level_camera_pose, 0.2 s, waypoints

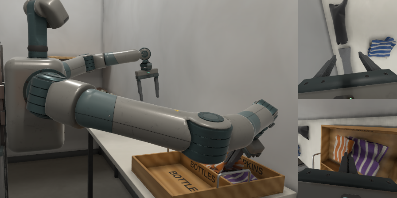R 307 389 997, -22 85 48, 34 53 -78, 3. L 14 255 1679, 15 99 7, -90 17 -39, 93. Base. Camera 445, 1 16 99, 100 -4 0
R577597499478585548534553422003 L503564670515599507410517461093 B500500500

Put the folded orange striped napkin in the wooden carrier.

R577598498478584550534554423000
